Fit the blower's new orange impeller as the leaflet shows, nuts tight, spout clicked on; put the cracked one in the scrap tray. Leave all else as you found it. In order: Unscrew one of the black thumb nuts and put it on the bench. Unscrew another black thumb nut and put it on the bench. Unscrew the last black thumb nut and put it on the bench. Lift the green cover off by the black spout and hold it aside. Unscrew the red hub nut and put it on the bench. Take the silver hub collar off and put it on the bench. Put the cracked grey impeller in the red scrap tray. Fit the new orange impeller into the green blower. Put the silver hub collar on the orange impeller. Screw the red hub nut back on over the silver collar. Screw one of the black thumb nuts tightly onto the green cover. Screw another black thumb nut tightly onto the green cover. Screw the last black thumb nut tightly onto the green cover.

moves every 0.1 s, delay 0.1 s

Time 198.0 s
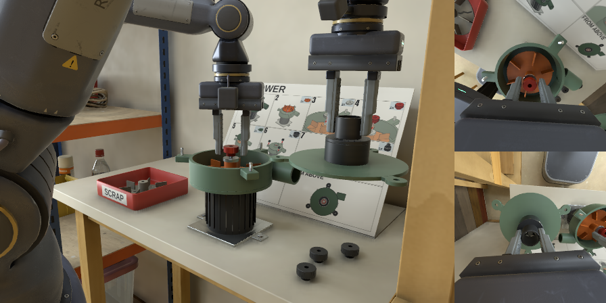C514 R542523376500600500416500554035e489455318 L502541417500600500600500499036e426467429

L498499500500444500500
L499499499500445500500
L499499500500445500500
L499499500500444500500
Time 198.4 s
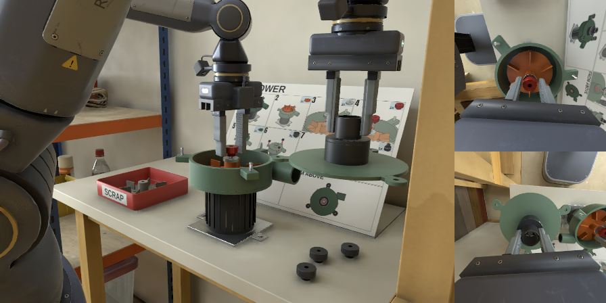C514 R542523376500600500416500554035e489455318 L502541416500600500567500574036e426464423

L498499500500445500500
L498499500500446500500
L498499500500443499500
L499499500500445499500
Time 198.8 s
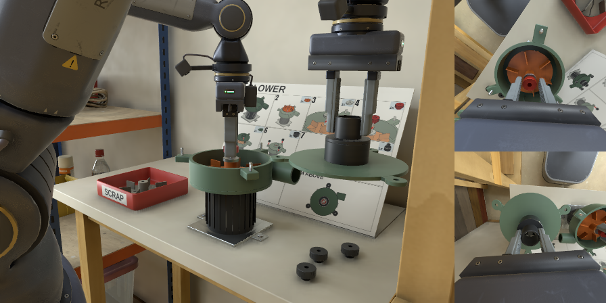C514 R542523376500600500416500554035e489455318 L502541417500600500489500599036e425462417

L499499500500444500500
L499499500500444500500
L498499500500444500500
L498499500499444500500
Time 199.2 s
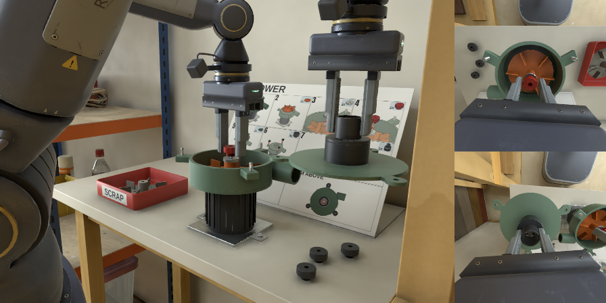C514 R542523376500600500416500554035e489455318 L502541417500600500418500557036e426461411

L499499500499445500500
L499499500500444500500
L498500499500445500500
L498500499500446500500
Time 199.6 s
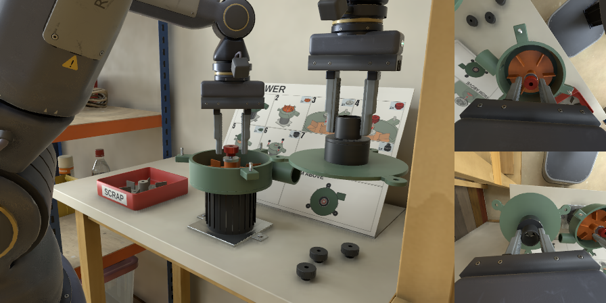C514 R542523376500600500416500554035e489455318 L502540417500600500403500476036e427461404

L498499500500445500500
L499499500500449500464
L498499500500467500500
hold
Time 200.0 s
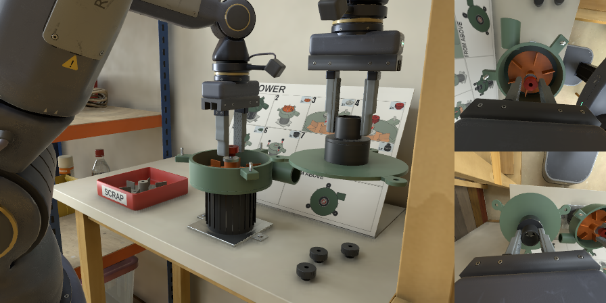C514 R542523376500600500416500554035e489455318 L502541416500600500447500415036e428462399

hold
L499499501
hold
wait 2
L499499501501523499500
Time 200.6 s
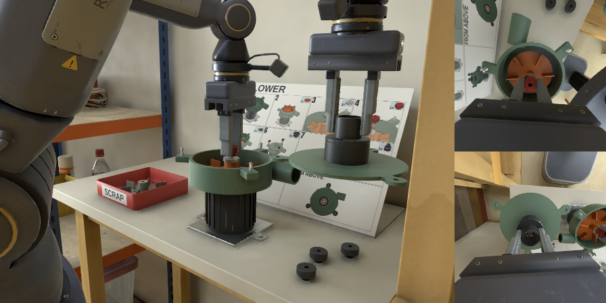C514 R542523376500600500416500554035e489455318 L502540416500600499450499413025e428462399

L499499501501547499500
L499499501500556500500
L499499501500556500500
L499499501500555499500
